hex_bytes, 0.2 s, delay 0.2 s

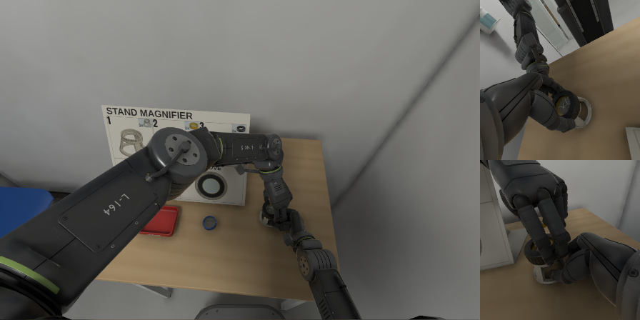R 109 697 283, -66 64 40, 52 -1 86, 11, tips 13 23 105, 13 56 105, 5 36 62, -8 34 56, -18 33 50. L 94 649 292, 0 100 0, -42 0 91, 54, tips 13 -6 104, 20 -72 105, 5 -72 106, -8 -33 55, -18 -32 50. Base. Head 0 54. Camera 709, 0 81 59, 100 0 0

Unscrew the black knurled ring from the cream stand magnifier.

800800800800800800DEA8008008008008008008008008008008008008008008008027FF80780180460A9008256A77807F48BC7E07FA8B77C780180A7E48048007F3800800800800800
